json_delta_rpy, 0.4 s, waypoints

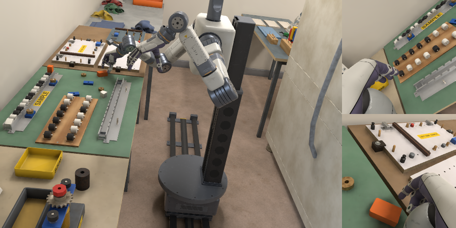R 601 -90 35, 28 20 -94, 58 -81 0, 39, tips 15 10 124, 15 85 125, 6 43 74, -10 41 66, -21 39 60. L 352 516 311, 0 0 -100, -100 0 0, 96, tips 15 12 123, 21 -106 124, 4 -106 125, -13 -107 122, -28 -104 102. Base. Camera 305 1784 813, -5 -88 -48, -99 -1 12

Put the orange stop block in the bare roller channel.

{"right": {"position": {"x": 2.3, "y": -0.8, "z": -14.4}, "grip": 0.31, "thumb": {"thumb_x": 0.0, "thumb_y": 7.0, "thumb_z": 0.0}, "index": {"index_x": 0.0, "index_y": -6.0, "index_z": 0.0}, "middle": {"middle_x": 0.0, "middle_y": 0.1, "middle_z": -0.4}, "ring": {"ring_x": 0.0, "ring_y": 0.1, "ring_z": 0.1}, "little": {"little_x": 0.2, "little_y": 0.0, "little_z": 0.3}}, "left": {"position": {"x": 0.1, "y": 0.0, "z": 0.0}}}
